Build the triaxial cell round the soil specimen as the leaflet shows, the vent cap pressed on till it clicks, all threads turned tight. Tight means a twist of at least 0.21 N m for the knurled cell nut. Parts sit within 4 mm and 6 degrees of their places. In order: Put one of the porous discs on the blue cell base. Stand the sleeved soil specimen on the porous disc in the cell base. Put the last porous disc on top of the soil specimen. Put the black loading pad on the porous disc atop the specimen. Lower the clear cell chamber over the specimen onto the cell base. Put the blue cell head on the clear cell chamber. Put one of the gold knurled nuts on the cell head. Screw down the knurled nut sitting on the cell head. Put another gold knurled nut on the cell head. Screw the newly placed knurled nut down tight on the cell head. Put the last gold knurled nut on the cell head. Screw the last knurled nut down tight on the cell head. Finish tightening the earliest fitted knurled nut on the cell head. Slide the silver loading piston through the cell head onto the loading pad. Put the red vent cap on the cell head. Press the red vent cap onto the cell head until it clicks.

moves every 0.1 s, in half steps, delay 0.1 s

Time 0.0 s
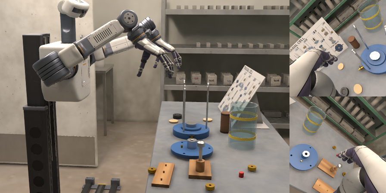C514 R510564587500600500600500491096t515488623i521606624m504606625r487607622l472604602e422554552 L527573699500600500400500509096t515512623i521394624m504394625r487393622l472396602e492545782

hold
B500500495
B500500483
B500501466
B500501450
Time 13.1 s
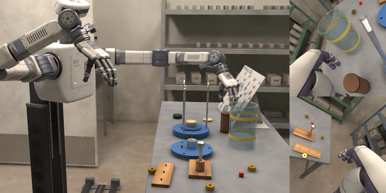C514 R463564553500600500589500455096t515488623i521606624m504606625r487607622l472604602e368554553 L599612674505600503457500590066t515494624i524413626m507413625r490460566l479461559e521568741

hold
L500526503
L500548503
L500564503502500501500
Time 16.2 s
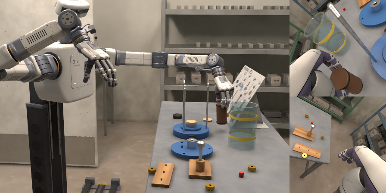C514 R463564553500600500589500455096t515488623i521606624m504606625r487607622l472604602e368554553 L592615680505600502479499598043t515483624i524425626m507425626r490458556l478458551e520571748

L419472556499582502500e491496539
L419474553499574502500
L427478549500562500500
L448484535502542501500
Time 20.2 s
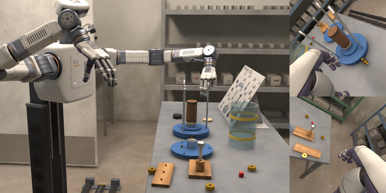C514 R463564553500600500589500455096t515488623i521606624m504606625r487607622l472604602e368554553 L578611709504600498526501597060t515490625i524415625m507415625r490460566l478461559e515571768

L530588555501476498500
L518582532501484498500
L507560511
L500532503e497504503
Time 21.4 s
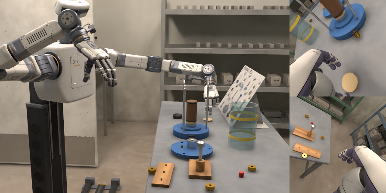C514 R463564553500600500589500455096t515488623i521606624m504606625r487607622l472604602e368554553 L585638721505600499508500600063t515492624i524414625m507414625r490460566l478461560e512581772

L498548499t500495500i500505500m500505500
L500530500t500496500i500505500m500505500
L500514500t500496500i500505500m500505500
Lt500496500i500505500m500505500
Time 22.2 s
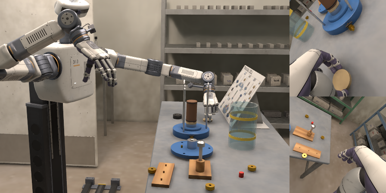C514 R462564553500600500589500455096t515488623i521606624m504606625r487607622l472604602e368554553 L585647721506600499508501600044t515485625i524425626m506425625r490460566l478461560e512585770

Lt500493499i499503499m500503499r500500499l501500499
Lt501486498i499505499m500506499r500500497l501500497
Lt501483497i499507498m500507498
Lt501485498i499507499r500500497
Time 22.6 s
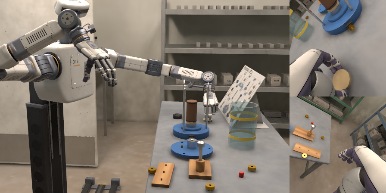C514 R462564553500600500589500455096t515488623i521606624m504606625r487607622l472604602e368554553 L585647721506600499508501600043t515483624i524426625m506426625r490460564l479461558e512585770

L500486500t501485498i499508499m500508498r500500497l501499497
L498458499500502500500
L494426488500506500500r500500497
L484406472500510500500r500499497l500500498e504458511
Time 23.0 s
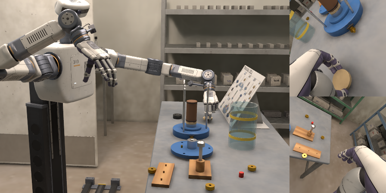C514 R463564553500600500589500455096t515488623i521606624m504606625r487607622l472604602e368554553 L584643721506600499509501600042t515483624i524426625m506426625r490460561l479460555e512584771

L475400454500516500500
L470404445500524500500r500499497l500500498
L468408438500530500500
L466410434500532500500
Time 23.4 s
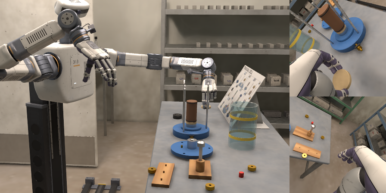C514 R463564553500600500589500455096t515488623i521606624m504606625r487607622l472604602e368554553 L580624712506600498520500598042t515483624i524426625m506426625r490459558l479460552e513577771

L464414433500532500500r500499499l500499499
L464416433499530502500
L466424440499526502500e514468463
L473440450499518502500r499499499l500499499e511472470
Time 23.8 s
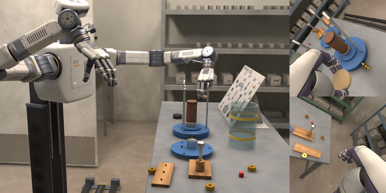C514 R463564553500600500589500455096t515488623i521606624m504606625r487607622l472604602e368554553 L573608700505600497540501592042t515483624i524426625m506426625r490458556l478459551e516572765

L482462468500512500500e508476481
L491484485e504494488
L498494496e503496497
Le501498498
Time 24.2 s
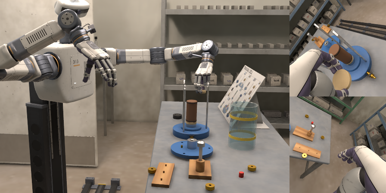C514 R463564553500600500589500455096t515488623i521606624m504606625r487607622l472604602e368554553 L570601694505600497546501589042t515483624i524426625m506426625r490457556l478458551e517568761

hold
L498500496
L487502474
L473502447
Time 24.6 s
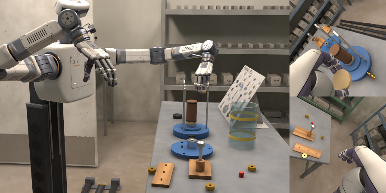C514 R463564553500600500589500455096t515488623i521606624m504606625r487607622l472604602e368554553 L570602694505600496546501589042t515483624i524426625m506426625r490457556l478458551e517567761

L462502423
L455502415
L453502411
L455502415
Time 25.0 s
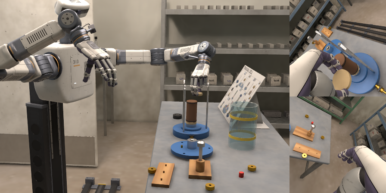C514 R463564553500600500589500455096t515488623i521606624m504606625r487607622l472604602e368554553 L564602682505600497546501589042t515483624i524426625m506426625r490457556l478458551e518569758

L462504429e508500468
L473508447e505498478
L485516470
L493520487t501488498i500506499m500505499
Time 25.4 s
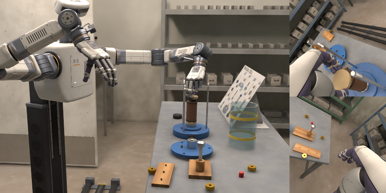C514 R463564553500600500589500455096t515488623i521606624m504606625r487607622l472604602e368554553 L557603668505600497546501589042t515483624i524426625m506426625r490457556l478458551e520569752

L498516496t500496500i500502500m500502500
L500510500t500501500i500499500m500499500
Lt500503500i499497500m500497500
Lt500505500i500495500m500495500
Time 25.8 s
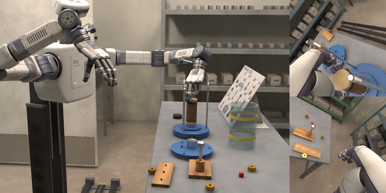C514 R463564553500600500589500455096t515488623i521606624m504606625r487607622l472604602e368554553 L556606666505600496546501589045t515485625i524425626m506425625r490457556l478458551e520570751

Lt500510500i500488500m500488500r500500503l500502504
Lt500507500i500491500m500490500r500501503l500501503
Lt500503500m500494500r500502507l501502506
Lr500501503l501501502
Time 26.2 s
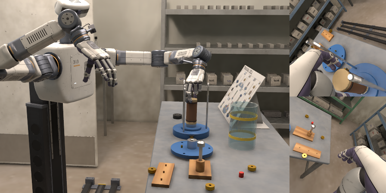C514 R463564553500600500589500455096t515488623i521606624m504606625r487607622l472604602e368554553 L556606666505600496546501589064t515493625i524415626m506414626r490458559l478460554e520570751

L502486504r500500502l501500502
L505462509r500500502l500500502
L516450531
L531458561
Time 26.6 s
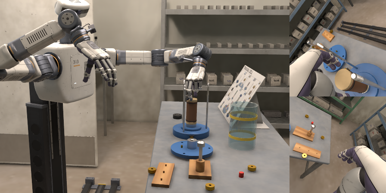C514 R463564553500600500589500455096t515488623i521606624m504606625r487607622l472604602e368554553 L556602667505600496546501589063t515492625i524414626m506414626r490459563l478460557e520569751

L545474588r500500502l501500502e494486536
L552482598r500500502e491484534
L547482589
L535480569r500501501
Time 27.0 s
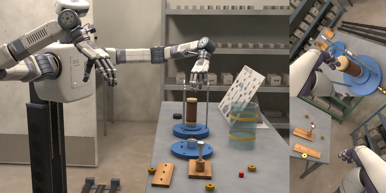C514 R463564553500600500589500455096t515488623i521606624m504606625r487607622l472604602e368554553 L563597681505600496546501589063t515492625i524414626m506414626r490459565l479461559e519566757

L522480543
L509488520
hold
hold
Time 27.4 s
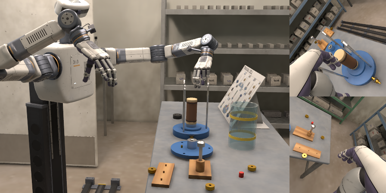C514 R463564553500600500589500455096t515488623i521606624m504606625r487607622l472604602e368554553 L568593691505600496546501589063t515492625i524414626m506414626r490460566l479461559e518565759

hold
R500496500 L500498500
R500486500e500484500 L500486500e500484500
R500468500e497466500 L500470500e500468500
R500452500e500452500 L500452500e500452500
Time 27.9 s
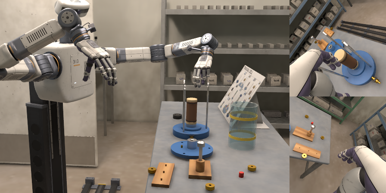C514 R463562553500600500589500455096t515488623i521606624m504606625r487607622l472604602e368554553 L568592691505600496546501589063t515492625i524414626m506414626r490460566l479461559e518564759

R499442502e503448500 L500442500e500448497
R500442500e503448500 L500440500e500446497
R500448500e503450500 L500448500e501450498
R500452500e500452500 L500452500e500452500
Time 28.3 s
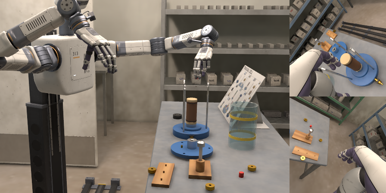C514 R463553553500600500589500455096t515488623i521606624m504606625r487607622l472604602e369544553 L568582691505600496546501589063t515492625i524414626m506414626r490460566l479461559e518554759

R500452500e500452500 L500452500e500450500
R500452500e500452500 L500452500e500452500
R500452500e500452500 L498452499e500452500
R500460500e497454500 L500460500e499456502
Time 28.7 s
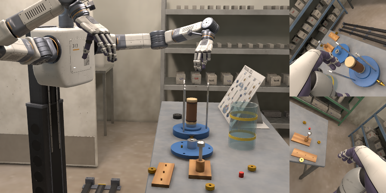C514 R463543553500600500589500455096t515488623i521606624m504606625r487607622l472604602e369535553 L568572691505600496546501589063t515492625i524414626m506414626r490460566l479461559e518545759

R500472500e494462501 L500472500e500462503
R500488500 L500488500
hold
hold
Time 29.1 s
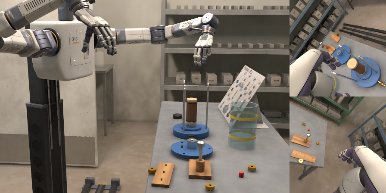C514 R462538553500600500589500455096t515488623i521606624m504606625r487607622l472604602e368528553 L568567691505600496546501589063t515492625i524414626m506414626r490460566l479461559e518538759

hold
hold
L491518518500506500500
L481538536500512500500
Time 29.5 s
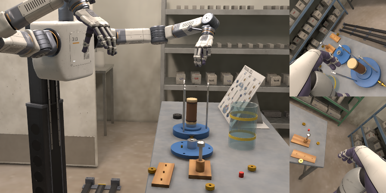C514 R463538553500600500589500455096t515488623i521606624m504606625r487607622l472604602e368528553 L568568691505600496546501589063t515492625i524414626m506414626r490460566l479461559e518538759

L469564557502520501500
L465576566500524500500
L460586573502528501500
L460586573500528500500
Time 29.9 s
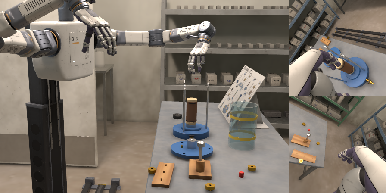C514 R463538553500600500589500455096t515488623i521606624m504606625r487607622l472604602e368528553 L564578699505600496556500583063t515492625i524414626m506414626r490460566l479461559e515544767

L458586574502530501500e474522551
L460586573500530500500
L460588573502532501500
L461588571502534501500
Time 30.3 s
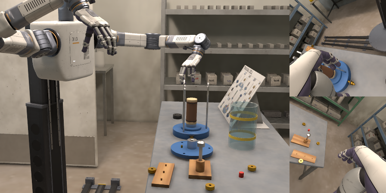C514 R463538553500600500589500455096t515488623i521606624m504606625r487607622l472604602e368528553 L556594713504600496570500571063t515492625i524414626m506414626r490460566l479461559e510549778

L463590568502536501500
L464590564500536500500
L468594559500528500500
L471596551500520500500
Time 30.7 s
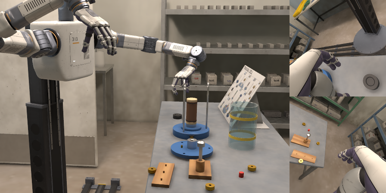C514 R463538553500600500589500455096t515488623i521606624m504606625r487607622l472604602e368528553 L548613728503600495586500551063t515492625i524414626m506414626r490460566l479461559e505554784

L482588535502512501500
L491572518502508501500e499516494
L497544503
hold
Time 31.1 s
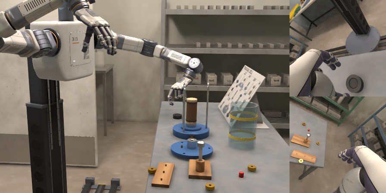C514 R463538553500600500589500455096t515488623i521606624m504606625r487607622l472604602e368528553 L545629734502600496590500544063t515492625i524414626m506414626r490460566l479461559e503558785

hold
hold
hold
L501524498498500499500
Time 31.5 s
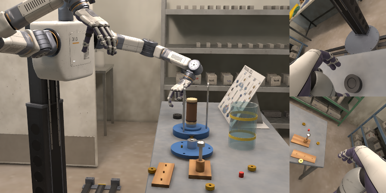C514 R463538553500600500589500455096t515488623i521606624m504606625r487607622l472604602e368528553 L544630734502600496590500544063t515492625i524414626m506414626r490460566l479461559e504558785

L501548498498502499500
L500564500
L503558500t500496500i500504500m500505500
L500554500
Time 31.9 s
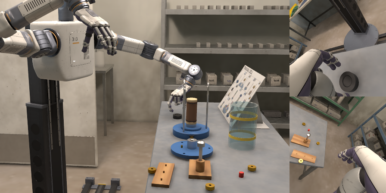C514 R463538553500600500589500455096t515488623i521606624m504606625r487607622l472604602e368528553 L545637733502600495590500543063t515492625i524414626m506414626r490460566l479461559e504561783

L500546500t500496500i500504500m500505500
L499530502t500496500i500505500m500505500
L500514500t500496500m500505500
Lt500496500i500505500m500505500
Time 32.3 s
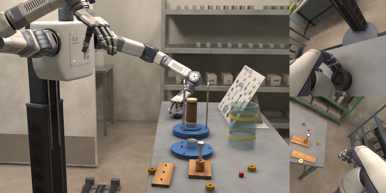C514 R463538553500600500589500455096t515488623i521606624m504606625r487607622l472604602e368528553 L545646733502600495590500543052t515487625i524420626m506421626r490460566l479461559e505565780

L500500500t500496500i500505500m500506500
Lt500496500i500505500m500506500
Lt500501500i500506500m500501500
Lt500497499i500502499m500502499
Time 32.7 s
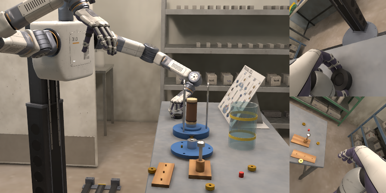C514 R463538553500600500589500455096t515488623i521606624m504606625r487607622l472604602e368528553 L545646733502600495590500543045t515485625i524425626m506426626r490460566l479461559e505566780

Lt501490498i500503499m500504498r500499499l500500499
Lt501483498i499504499m500507498r500500497l500500497
Lt501484498i499506499l501500497
Li499508499m500508498r500500497
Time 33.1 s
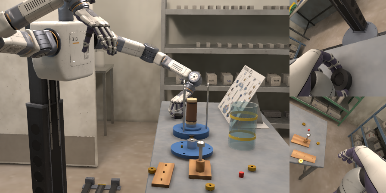C514 R463538553500600500589500455096t515488623i521606624m504606625r487607622l472604602e368528553 L545646733502600495590500543043t515484624i524426625m506426625r490460565l478461558e505566780

L501482498500498500500r500500497l501499498
L503452497500496500500l500500498
L511422483500492500500r500500497l500500498e502464514
L523408462500486500500r500499497l500500498
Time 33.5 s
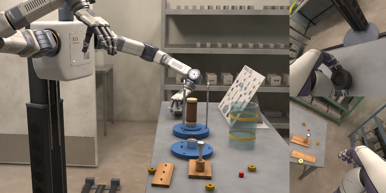C514 R463538553500600500589500455096t515488623i521606624m504606625r487607622l472604602e368528553 L545641733502600495590500544042t515483624i524426625m506426625r490460561l479460555e504564781

L536408442500478500500
L541418436500470500500r500499498l500499498
L543426434500462500500
L546428430500458500500
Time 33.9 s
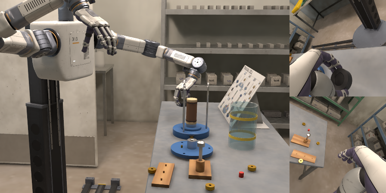C514 R463538553500600500589500455096t515488623i521606624m504606625r487607622l472604602e368528553 L552624723503600496582500558042t515483624i524426625m506426625r490459558l478460553e507559779

L550426422500458500500r500499499l500499499
L552426419500460500500
L554426417500462500500e530474450
L555428416500464500500r499499499e529470444
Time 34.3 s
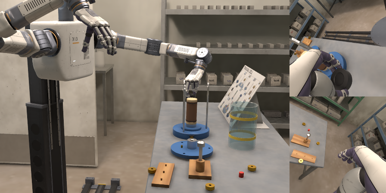C514 R463538553500600500589500455096t515488623i521606624m504606625r487607622l472604602e368528553 L561611709504600497563500577042t515483624i524426625m506427625r490458557l478458551e511556773

L547434425500470500500
L538448440500476500500
L524466463498484499500
L511484483
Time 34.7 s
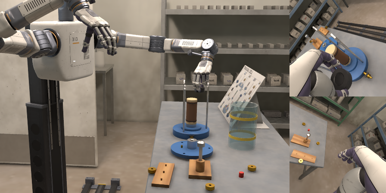C514 R463538553500600500589500455096t515488623i521606624m504606625r487607622l472604602e368528553 L569600696504600498549500587042t515483624i524426625m506427625r489458556l478458551e516551763

L504496495
hold
hold
L486502473
